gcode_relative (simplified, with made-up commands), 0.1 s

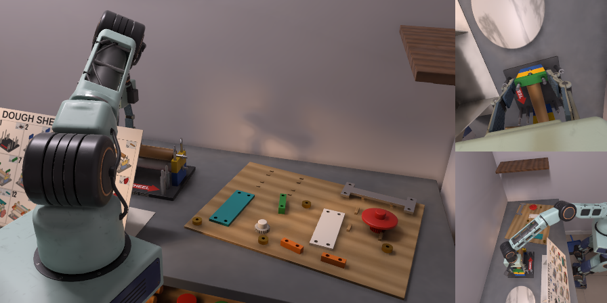R 583 385 922, 0 0 -100, 97 22 0, 75. Base. Camera -392 -474 1509, 80 41 -44, 47 -88 2

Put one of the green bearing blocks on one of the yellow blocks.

G91 G1 X0.0 Y0.0 Z0.0 A-0.4 B0.2 C0.0 S85.2
